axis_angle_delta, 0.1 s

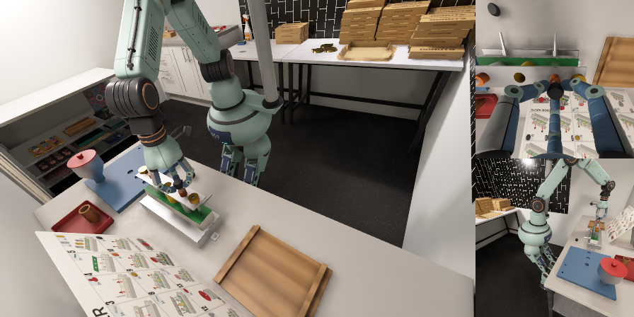R 450 254 993, 0 0 -100, 45 89 0, 21, tips 0 -17 146, 17 10 146, -16 10 146. Base. Camera 616 687 1397, -52 -56 -65, -62 77 -17

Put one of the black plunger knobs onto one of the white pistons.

position: 0.0 0.0 0.0; gripper: 0.7; thumb: 0.0 0.2 -0.1; index: -0.4 -0.2 -0.2; middle: 0.3 -0.2 -0.1
base: 0.0 0.0 0.0
